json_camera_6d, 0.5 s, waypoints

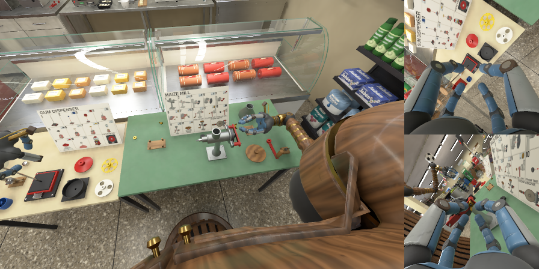R 237 -53 900, -99 14 -9, 2 62 79, 29, tips 0 -24 179, 24 0 179, 0 24 179, -24 0 179. L -666 83 568, -32 29 90, 94 22 26, 56, tips 0 38 179, 38 0 179, 0 -38 179, -37 0 179. Base. Camera 900, 0 -57 -82
{"right": {"position": [0.237, -0.053, 0.900], "rotation": [-0.168, -0.775, 0.609, 0.016, 0.615, 0.788], "gripper": 0.029, "thumb": [0.000, -0.024, 0.179], "index": [0.024, 0.000, 0.179], "middle": [0.000, 0.024, 0.179], "ring": [-0.024, 0.000, 0.179]}, "left": {"position": [-0.666, 0.083, 0.568], "rotation": [0.124, -0.932, 0.341, 0.939, 0.222, 0.264], "gripper": 0.056, "thumb": [0.000, 0.038, 0.179], "index": [0.038, 0.000, 0.179], "middle": [0.000, -0.038, 0.179], "ring": [-0.037, 0.000, 0.179]}, "base": [0.000, 0.000, 0.000]}

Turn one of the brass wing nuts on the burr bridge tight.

{"right": {"position": [0.232, -0.052, 0.899], "rotation": [-0.103, -0.939, -0.328, -0.132, -0.314, 0.940], "gripper": 0.014, "thumb": [0.000, -0.017, 0.177], "index": [0.014, 0.000, 0.175], "middle": [0.000, 0.014, 0.175], "ring": [-0.014, 0.000, 0.175]}, "left": {"position": [-0.666, 0.083, 0.568], "rotation": [0.124, -0.932, 0.342, 0.939, 0.222, 0.263], "gripper": 0.056, "thumb": [0.000, 0.038, 0.179], "index": [0.038, 0.000, 0.179], "middle": [0.000, -0.038, 0.179], "ring": [-0.038, 0.000, 0.179]}, "base": [0.000, 0.000, 0.000]}
